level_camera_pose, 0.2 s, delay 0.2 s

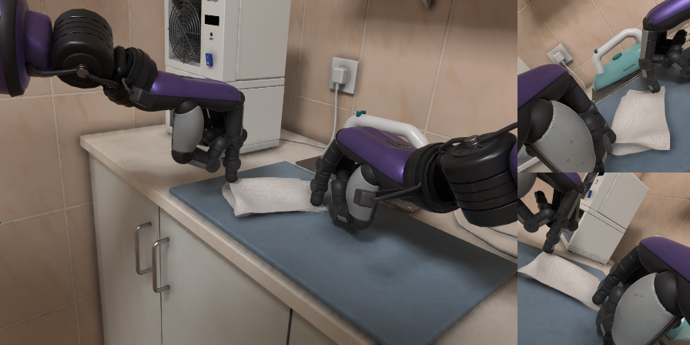R 147 339 708, -26 85 47, -16 -51 84, 0, tips 37 77 140, 37 104 219, 11 76 130, -17 70 116, -39 68 105. L -36 305 765, 29 94 18, -68 34 -65, 0, tips 37 -77 140, 31 -82 217, 10 -76 130, -18 -70 115, -39 -68 104. Camera 1204, 3 37 93, 100 -7 0
R537585427474585547484449584000t500500500i500500500m500500500r500500500l500500500 L491576441529594518432534435000t500500500i500500500m500500500r500500500l500500500

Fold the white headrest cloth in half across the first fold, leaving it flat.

R537585427474585546484449585000t500499500i501499500m499500500r500501500 L490579442530594519432534435000i500498501
